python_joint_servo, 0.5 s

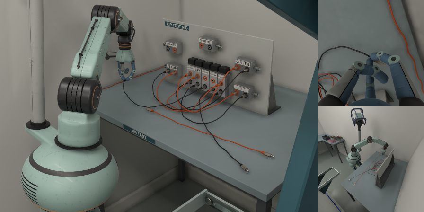R joints -39 47 62 -4 71 12, 449 390 59, -12 -6 -99, 87 48 -14, 13, tips 0 27 99, 9 2 143, -8 1 143. Torso joints 249. Base. Camera -644 -1115 778, 59 68 -43, 74 -67 -4
arm.servo_j([-0.687, 0.827, 1.086, -0.078, 1.241, 0.215])
arm.gripper.move(0.013)
arm.move_thumb(0.000, 0.027, 0.099)
arm.move_index(0.009, 0.002, 0.143)
arm.move_middle(-0.008, 0.001, 0.143)
torso.move(0.249)
base.move(0.000, 0.000, 0.000)

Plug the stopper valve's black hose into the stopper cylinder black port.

arm.servo_j([-0.665, 0.675, 1.165, -0.077, 1.256, 0.313])
arm.gripper.move(0.000)
arm.move_index(-0.004, 0.000, 0.136)
arm.move_middle(0.005, 0.000, 0.136)
